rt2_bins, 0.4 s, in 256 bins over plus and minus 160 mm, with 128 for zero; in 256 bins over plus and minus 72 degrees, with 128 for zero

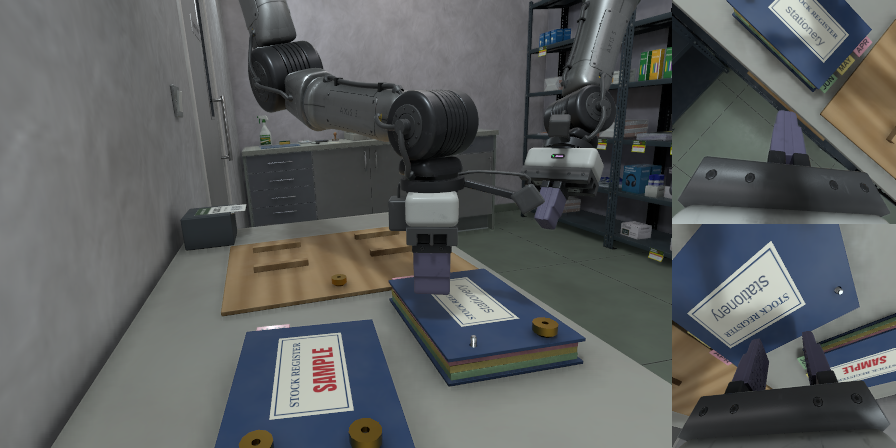R 411 -188 931, 0 -2 -100, 66 -75 1, 43. L 419 52 954, 7 -58 -81, -99 -12 0, 0. Base. Camera 725 -538 1119, -80 55 -25, 58 81 -7

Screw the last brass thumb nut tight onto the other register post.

0 57 124 113 127 129 178 138 128 128 128 128 128 128 254 128 128 128
